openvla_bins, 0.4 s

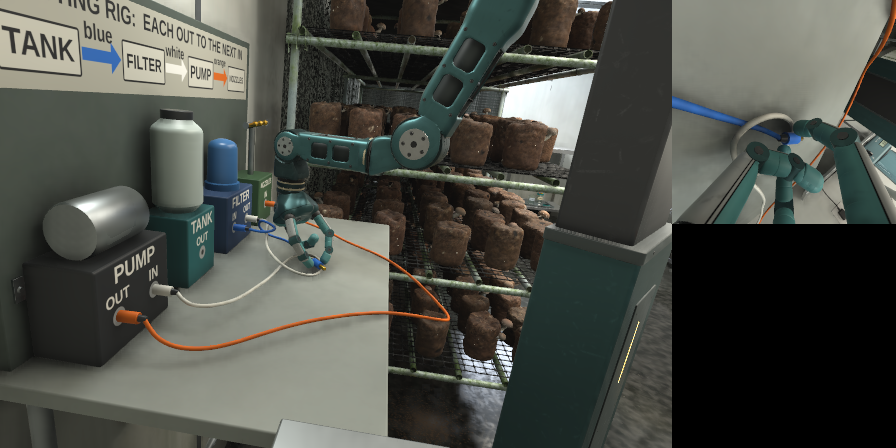R -48 76 850, 35 91 -22, 57 -39 -72, 32, tips 0 30 106, 19 11 152, -19 11 152. Base. Camera 333, 9 -95 -28

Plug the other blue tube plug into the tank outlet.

128 128 128 128 128 128 14 128 128 128 115 120 125 142 120 125 128 128 128
